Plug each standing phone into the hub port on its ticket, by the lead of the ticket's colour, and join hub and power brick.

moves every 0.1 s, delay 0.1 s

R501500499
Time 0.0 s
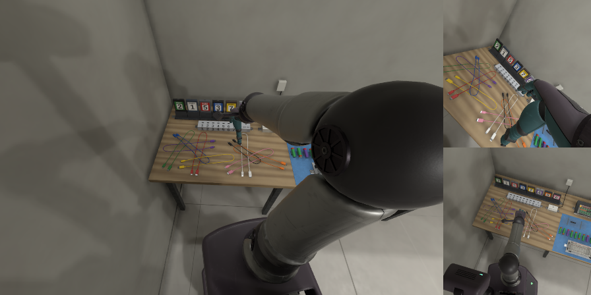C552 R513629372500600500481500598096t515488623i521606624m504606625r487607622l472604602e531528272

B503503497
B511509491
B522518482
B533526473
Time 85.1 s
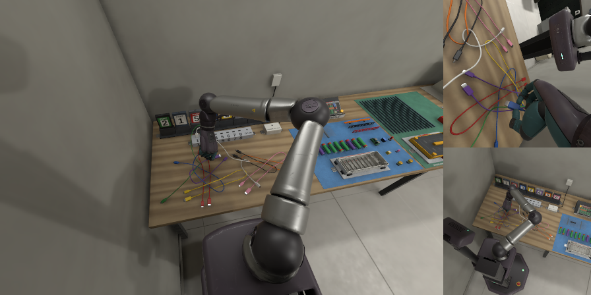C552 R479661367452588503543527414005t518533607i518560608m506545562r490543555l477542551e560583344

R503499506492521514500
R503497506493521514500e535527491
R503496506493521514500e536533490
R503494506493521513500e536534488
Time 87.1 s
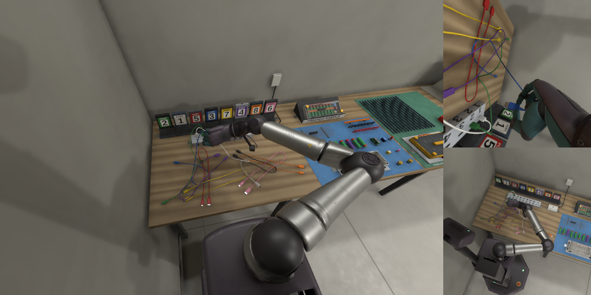C552 R483649384446551567423502436005t516533607i518560608m506545563r490543556l478542551e601612317

R501506524504524504500
R500513530505523503500t502513494i502489493
R498520534505521502500
R497528539504519501500t503515492i503486491
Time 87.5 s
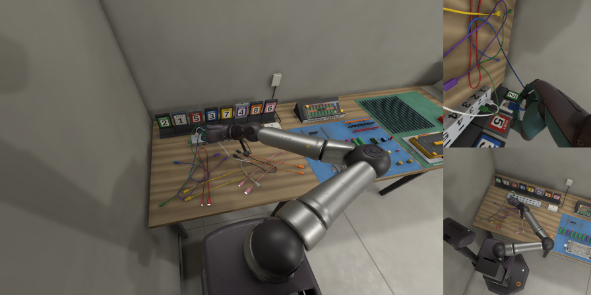C552 R484652393463547580410501457005t516533607i518560608m506545563r490543556l478542551e600604318

R496534541504516501500t503517491i503484490
R495537540503512500500t503519489i504483488
R495537536502508500500t503521487i503481486
R495533530t504523486i503479485
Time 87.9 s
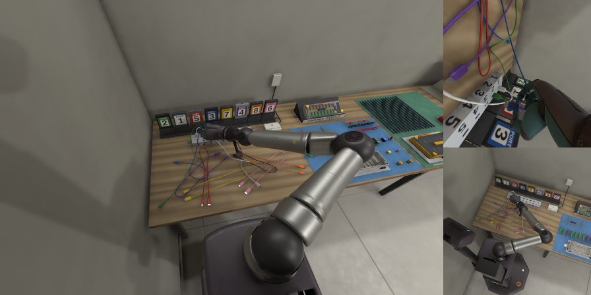C552 R484662406476543587404501473004t517533607i519560608m506545563r490543556l478542551e592600327

R496527523501502500500t503522487i504481487
R497520516t503520488i504482488r500500499
R498513510t502515491i503486491m500500499l500501499
R499507505t501511494i502490494
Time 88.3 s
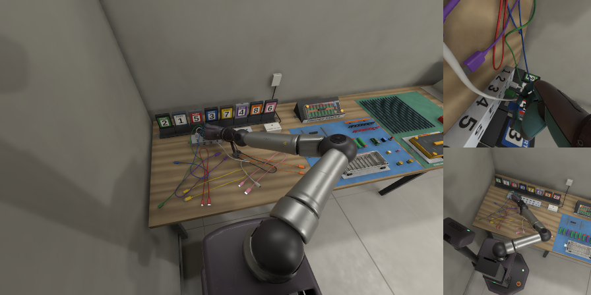C552 R483671414479543588403501476004t517533607i518559608m506545563r490543556l478542551e588609332

Rt501512494i502490495
Rl501500501
hold
hold
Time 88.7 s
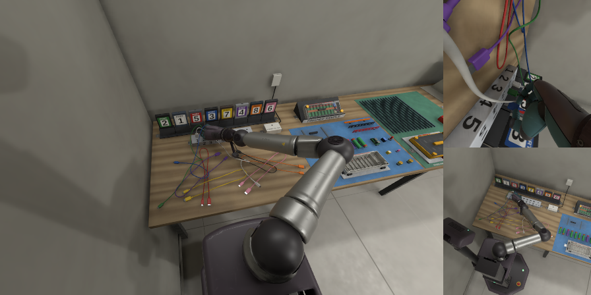C552 R482672415479542588403502476004t517533607i518560608m506545562r490543555l478543550e588612333

R500500499501500503500
R500501499503499506500
R501502498504499509500
R502503498505498510500
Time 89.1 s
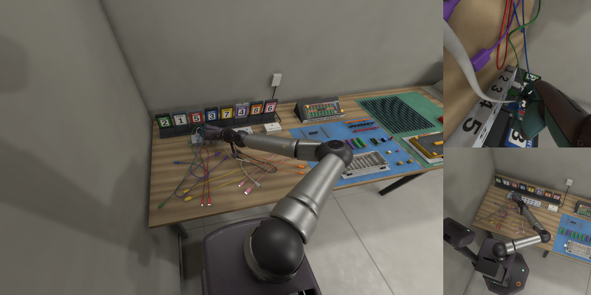C552 R482672415477540588403499475004t517533607i518560608m506545562r490543555l478543551e589616332

R502503499505499509500
R501504499
R501504499502500504500
R500504499
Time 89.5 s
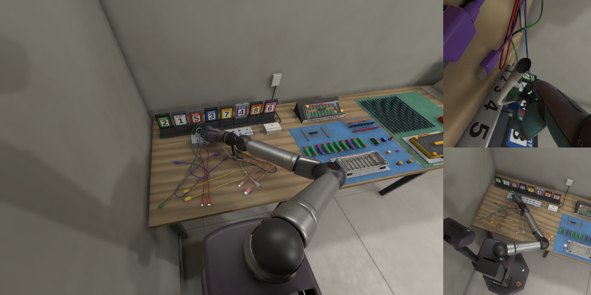C552 R482673415473534590404492474004t517533607i518560608m506545562r490543555l478543551e592637324

hold
hold
Rt501513493i502488494m500500501l500499500
Rt502516491i503486492
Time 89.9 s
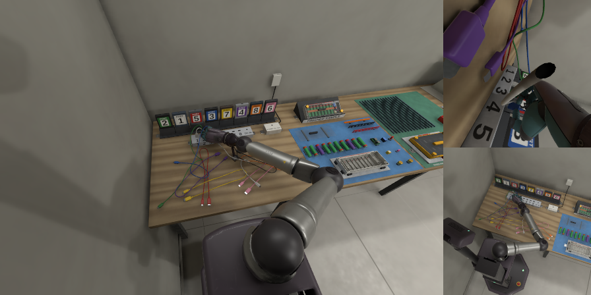C552 R482674415472533590404490474004t517533607i518560608m506545562r490543555l478542551e592642323

Rt502518489i503484490
Rt503520488i504482489
Rt503522487i503480487
Rt504523485i503478485
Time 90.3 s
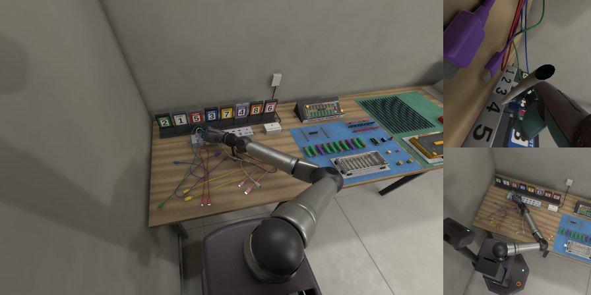C552 R482674415472534590404490474004t516534607i519560609m506545563r490543555l478542551e592642323

hold
Rt504524485
hold
hold
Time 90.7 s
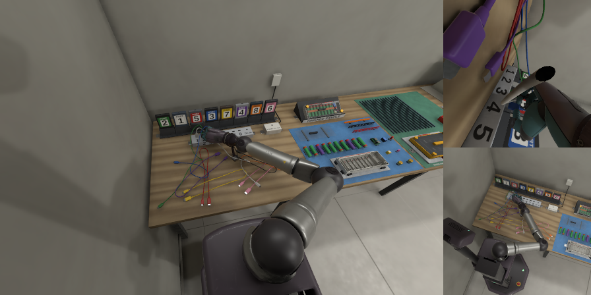C552 R482674415472534590404490474004t516534607i519560609m506545563r490543555l478542551e592642323

hold
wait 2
R499500499
hold
R497500501
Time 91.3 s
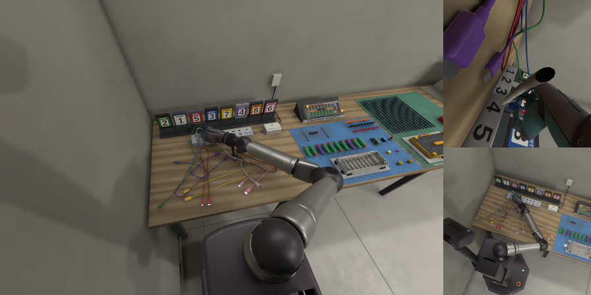C552 R482674415472534590404490474004t516534607i519560609m506545563r490543555l478542551e591642323

R497500502
R496500503
R497500503
R498500502
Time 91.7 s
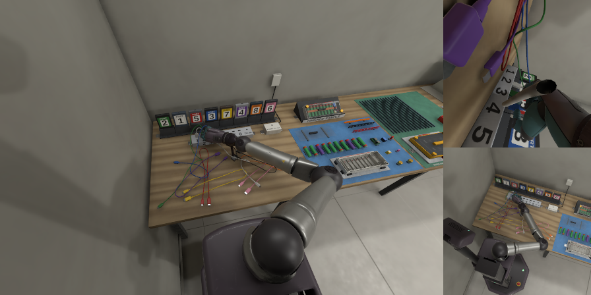C552 R481674415472534590404490474004t515534607i519560609m506545563r490543555l478542551e591641324

R500500501
R501501500
R501501499
R501501499
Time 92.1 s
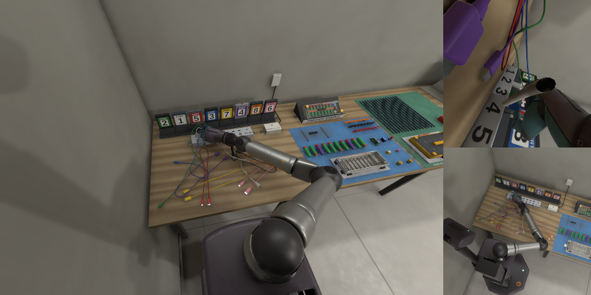C552 R481674415472534590404490473004t515534607i519560609m506545563r490543555l478542551e591642324

hold
hold
hold
Re500495502
hold
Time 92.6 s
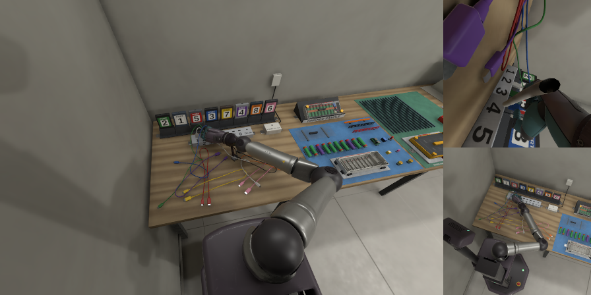C552 R482674415472534590404490474004t515534607i519560609m506545563r490543555l478542551e591642323

hold
Re500493503
hold
hold
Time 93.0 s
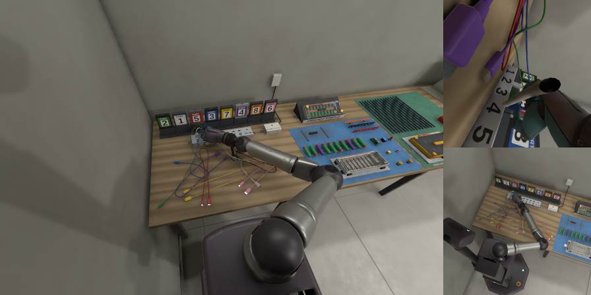C552 R482674415472534590404490474004t515534607i519560609m506545563r490543555l478542551e591640324

R501500500500498501500
R501501500500495502500
R502501500499492504500
R503502500498490505500
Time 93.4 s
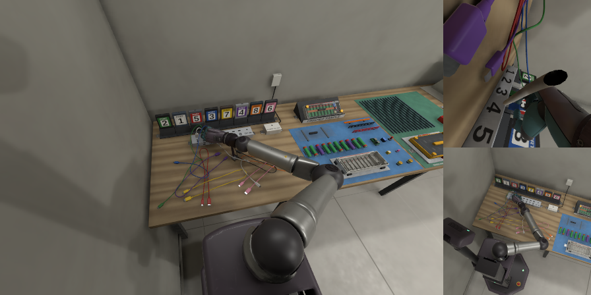C552 R482675415470534589405489472004t515534607i519560609m506545563r490543555l478542551e591640324

R503502500498493505500
R502502500499500504500
R501502499500507502500
R500502499500513501500
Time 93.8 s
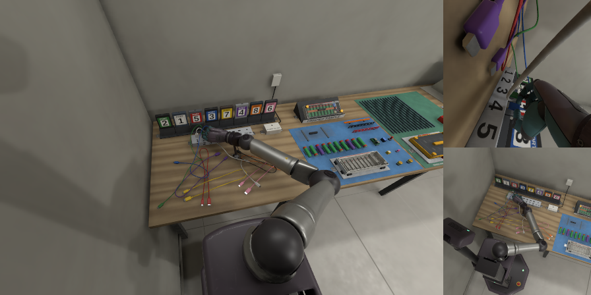C552 R482675415462533586408484465003t515534607i519560609m506545563r490543555l478542551e590646322

R499502499500515500500
R499502499500515500500
R500502499500509500500
R500502500500502500500
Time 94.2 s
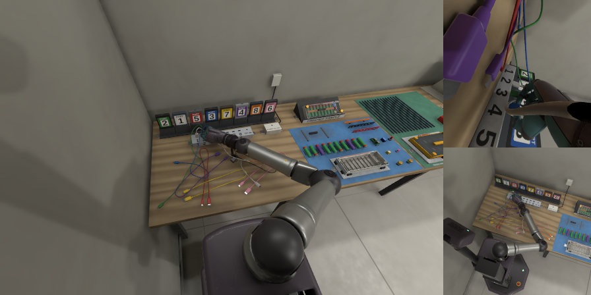C552 R482675415474533591404483478003t515534607i519560609m506545563r490543555l478542551e591645322

R501502500500495500500
R501502501500492500500
R501502500500493500500
hold
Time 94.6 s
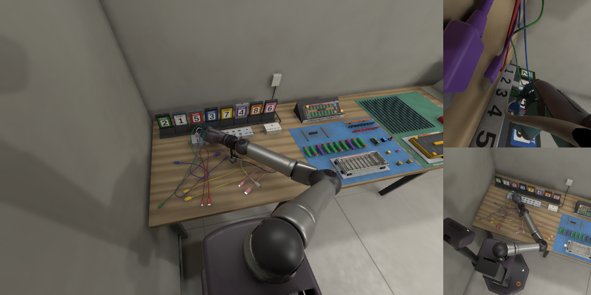C552 R482675415473533590404483477003t515534607i519560609m506545563r490543555l478542551e591645322

hold
R501502500500499500500
hold
hold
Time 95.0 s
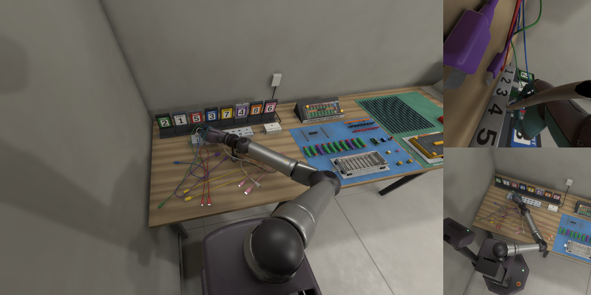C552 R482675415470533589405483474003t515534607i519560609m506545563r490543555l478542551e591646321

hold
R500502500498497500500
R500503500496495499500
R500503500495495499500
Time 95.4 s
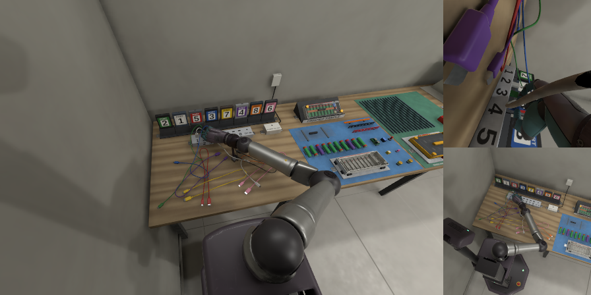C552 R482675415468534588405483472003t515534607i519560609m506545563r490543555l478542551e591646321

R500504500494498499500
R500504500496505499500
R499504499497509499500
R500503499499508500500
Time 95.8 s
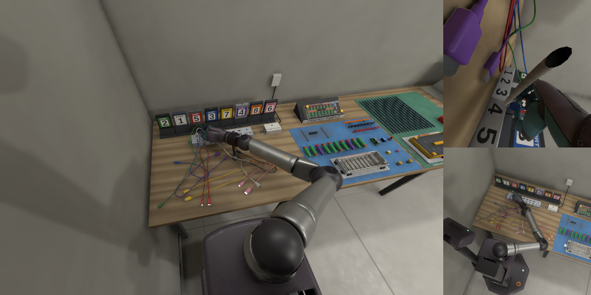C552 R482675415469539587405482474003t514535607i519560609m506545563r490543555l478542551e591640324

R500503499500503500500e499506498
R500504500500499500500
R500505500500497500500
hold
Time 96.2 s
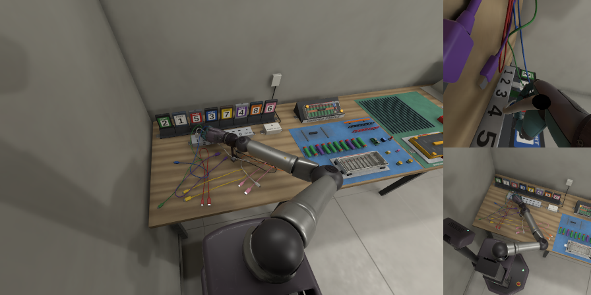C552 R482676415471539587404482476003t514535607i519561609m506545563r490543555l478542551e591641324

R500505500
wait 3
R500505500
R500506500
R500507500
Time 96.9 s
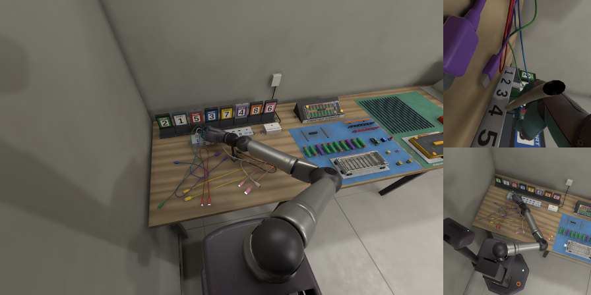C552 R482676415470539587405482475003t513535606i519561609m506545563r490543555l478542551e591643323

R500509500
R500509500
hold
R500506500
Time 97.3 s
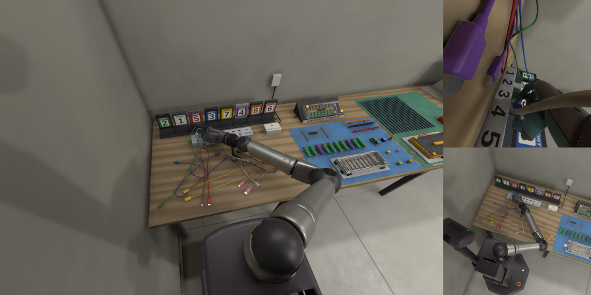C552 R482677415469539587405482475003t513535606i519561609m506545563r490543555l478542551e590644323

hold
hold
hold
hold
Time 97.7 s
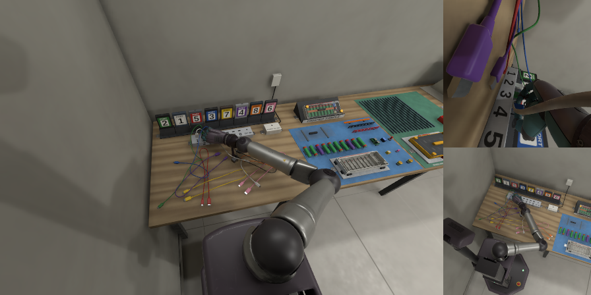C552 R482678415470539587405482475003t513535606i519561610m506545563r490543555l478542551e590645323

R500502501t506520487i504479485m500500501r500500501l500500501
R500501501t505511494i502488491m500499505r500497503l500500503
R500500501t504498499i500500497m500501507r500497506l501498507
R500499501t504494501i499504499m500499509r500498509l501498504
R500497500500501498500t503493501i499505499m500499507l500499502
R499494500501501496500l500500502
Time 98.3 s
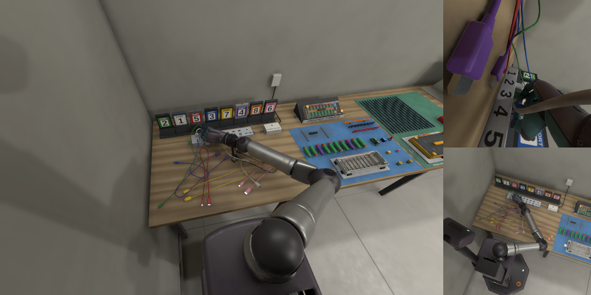C552 R482678415470540587405482475006t517533606i518562607m506545570r490540562l478540556e590644323

R498490500501502494500t500498500i499504500
R497489500502503492500t500501500r500500501
R497488501502504490500t500501500l501500501
R497487501502505490500i499502502
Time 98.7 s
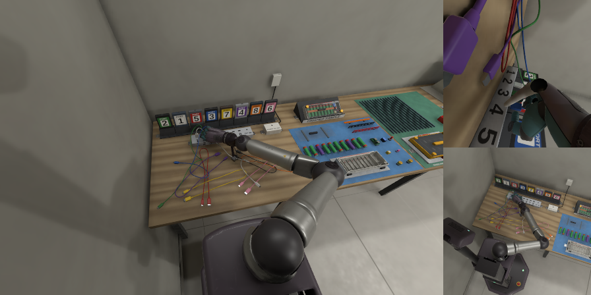C552 R482676415473540587404487476012t518528607i518566607m506544574r490540566l478540558e591635326

R498488501502505491500l500500501e485431522
R499490500501504492500i500499501l500499501
hold
R500495500i500498500
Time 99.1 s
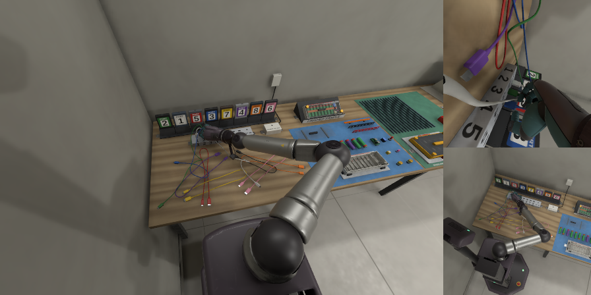C552 R482673416481541589402498481012t518529607i517567608m506544574r490540566l479539559e587615333

R500497500
hold
Ri500499499
hold
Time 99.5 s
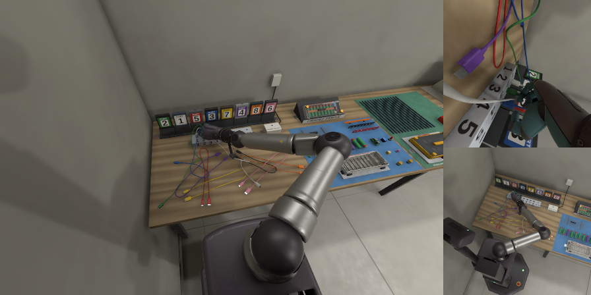C552 R482672416483541589402500481011t518529607i518566608m506544574r490540566l479539559e585609335

hold
Rt500504500i500495500
hold
Rt500504500i501495500
Ri501494500
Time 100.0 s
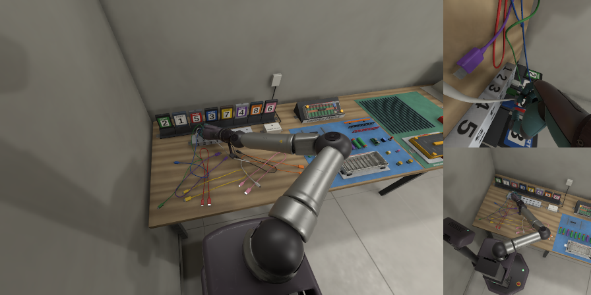C552 R482672416483541589402500481007t518532607i518563608m506544574r490540566l479539559e585609335

Rt500502500
Ri501494499
Rt500497500i501494499
Ri501494500
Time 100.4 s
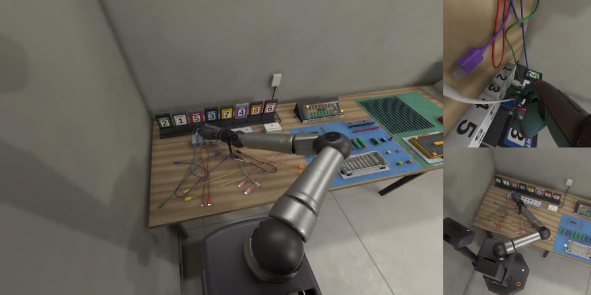C552 R482672416483541589402500482002t518534607i519558609m506544574r490540566l479539559e585609335

Ri500495500
Ri500495499
R500500499i501495498
R500503499t500503499i500497498
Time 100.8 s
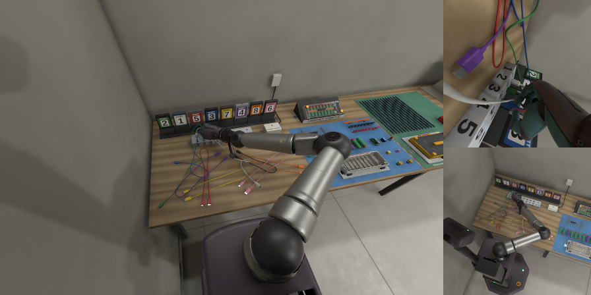C552 R482672416483541589402500482002t518531607i519552609m506544574r490540566l479539559e585609335

R500505499501500500500t501510496i502492495m500500498r500500498l500501498
R500508499t500505500i500497499m500500501r499500500l501500500
R500509499t500504501m500500501l500500501
R501511499t501506498i502494497m499500500r500500499l501500500
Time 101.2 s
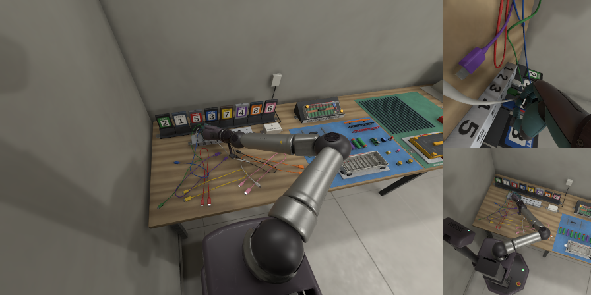C552 R482672416483541590402500482000t518536605i520549606m507543573r490540565l479539558e585610335

R501511499t502514492i503486490m500500497r501500497l500500498
R501511499t504520487i505481485l501500497
Rm500500497r500500497
R501508498t503518488i504482485m500500497r500500497l501501497
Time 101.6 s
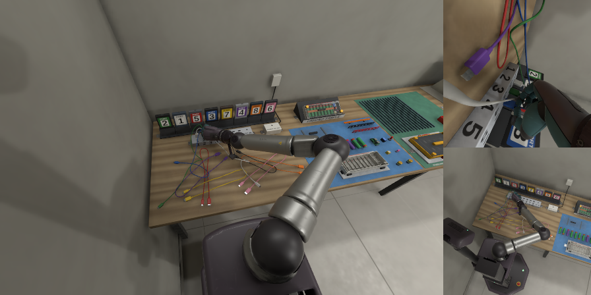C552 R481674417483540590402500482000t517539605i520547606m506543571r490540564l479539557e585612335

R501509498m500500497r500500497
Rm500500497r500500497l500500498
Rt504518488m500500497r500500497l500500498
Rm500500497l500500498
